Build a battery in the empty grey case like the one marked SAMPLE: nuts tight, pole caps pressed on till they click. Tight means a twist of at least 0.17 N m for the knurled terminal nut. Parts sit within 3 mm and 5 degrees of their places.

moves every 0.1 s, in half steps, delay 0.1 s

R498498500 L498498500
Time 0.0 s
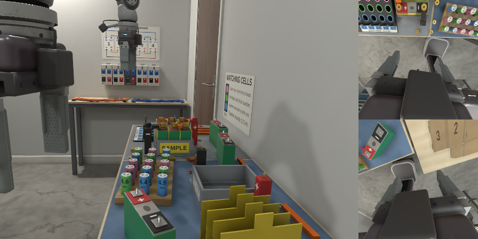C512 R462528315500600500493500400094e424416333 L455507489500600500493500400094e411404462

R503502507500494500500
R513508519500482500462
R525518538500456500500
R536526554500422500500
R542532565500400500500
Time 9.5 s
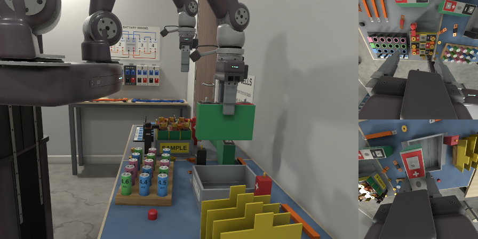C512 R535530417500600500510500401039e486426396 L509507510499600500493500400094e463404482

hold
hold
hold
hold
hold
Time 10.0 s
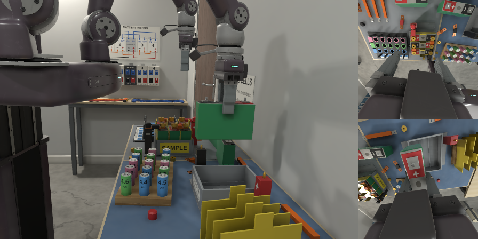C512 R534530417500600500510500401039e487426396 L508507510500600500493500400094e464404482

hold
hold
hold
hold
R500508498
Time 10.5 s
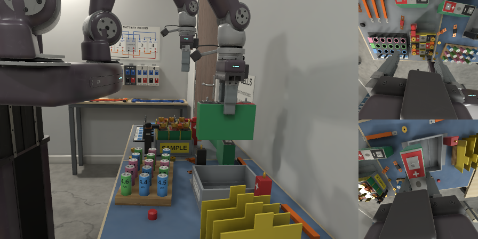C512 R534530417500600500510500401039e487426396 L508507510500600500493500400094e464404482

R502522498
R500526498
R496518497
R496506497
hold
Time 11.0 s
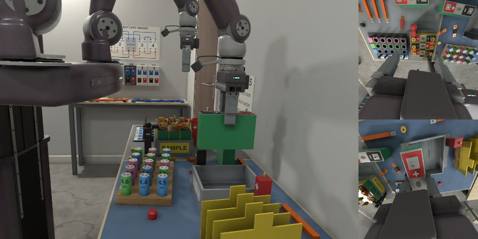C512 R535537417500600500510500401039e490430397 L508507510500600500493500400094e464404482

hold
hold
hold
R496506499500500498500
R496522499501502496500
R495536497501502494500
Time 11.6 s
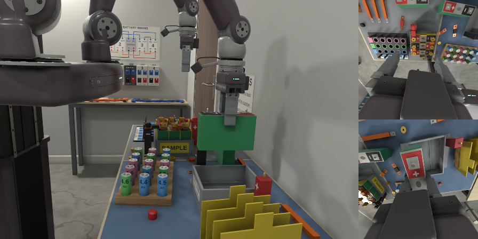C512 R535539417501600500510500401039e490432398 L508507510500600500493500400094e464404482

R495540497501500494500
R493536496
R496524499500500498500
R498516500
R496510497
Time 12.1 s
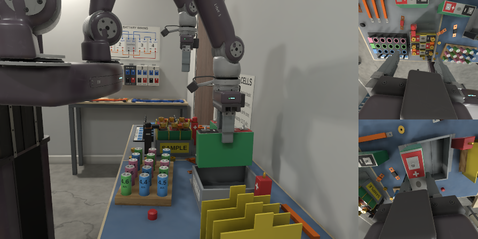C512 R534550417504600500509500400039e493438400 L508507510500600500493500400094e464404482

R495504497
R493498496
R494498499500500502500
R498502500499500504500
hold
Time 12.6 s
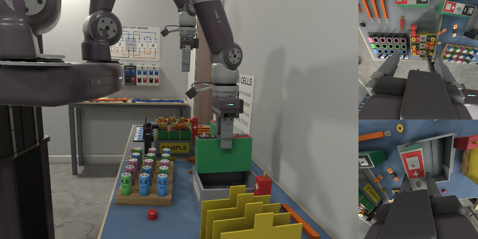C512 R534553417504600500510500400039e494440400 L508507510500600500493500400094e464404482

hold
hold
hold
hold
R498502498500500502500
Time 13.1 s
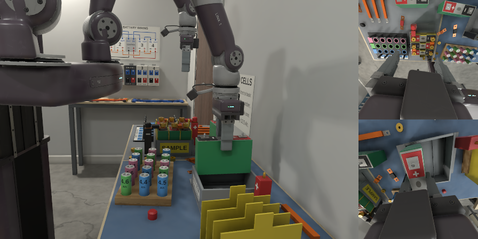C512 R534554417503600500510500400039e494441400 L508507510500600500493500400094e464404482

R500512500501500504500
R500526500501500504500
R500534498
R498534498
R496528497500500500500
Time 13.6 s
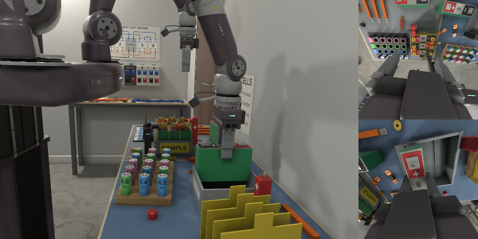C512 R535562417500600500510500400039e498449401 L508507510500600500493500400094e464404482

R496518497
R498510498
R498500498
hold
hold
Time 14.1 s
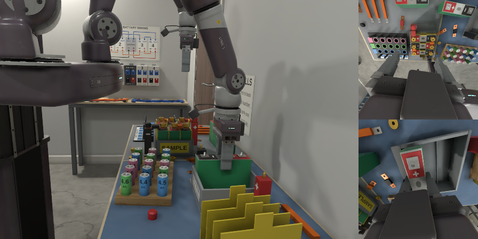C512 R535567417500600500510500400039e499452401 L508507510500600500493500400094e464404482

R496498499500500500515
hold
hold
hold
hold
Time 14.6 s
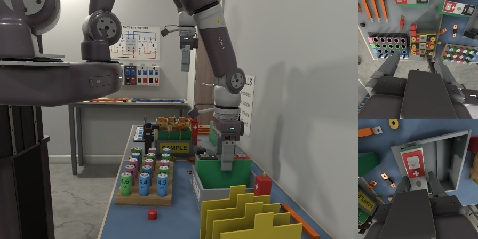C512 R534567417500600500510500400054e499452401 L508507510500600500493500400094e464404482

hold
hold
R498480498 L508508502500492500500
R498458498 L519520506500478500462
R497430493 L537538509500448500500
R493414484 L550552514500420500500
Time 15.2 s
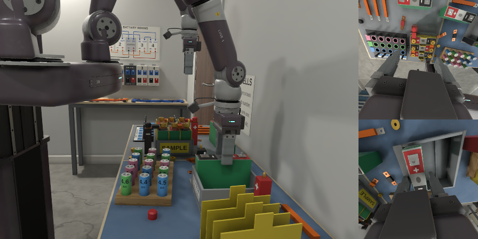C512 R534559416500600500510500400054e497445400 L513512511499600500513500401064e470407485

R482422458 L560562518500402498500
R467448430 L562566519502396498500
R456470403 L564566517502394498500
R451488388 L564564517500396498500
R447494379 L564566519500394498500
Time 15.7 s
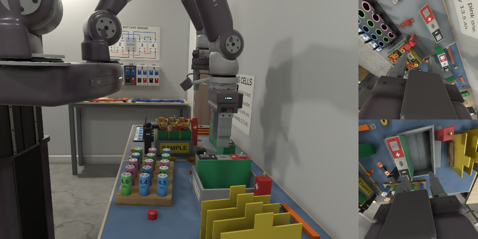C512 R526547397501600501510501400054e491430387 L530530517499600499588501453056e488423494

R445496379 L562566519502400498500
R444496383 L554560515503424496500
R445494381 L546556513503450496500
R445494381 L536558511501476496500
R445496381 L529560508
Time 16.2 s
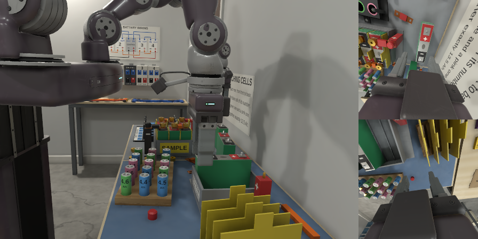C512 R512545365501600501510501400054e485424367 L544547521499600499599501513056e500442498

R446496381 L517548506500498498500
R446496381 L508530502
R450496392 L502512500
R455498407
R468498434
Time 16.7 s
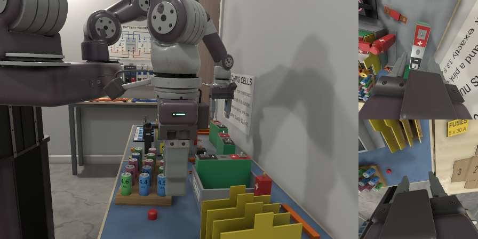C512 R499545336501600501510501400054e477422348 L547555522500600499599500514056e503449500

R480500459
R489500482
hold
hold
hold
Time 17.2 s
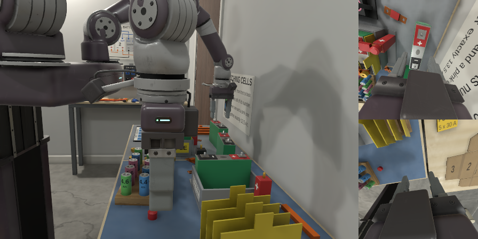C512 R496545331500600500510500400054e475423345 L547555522500600500599500513056e503449500

hold
hold
L496496499
hold
hold
hold
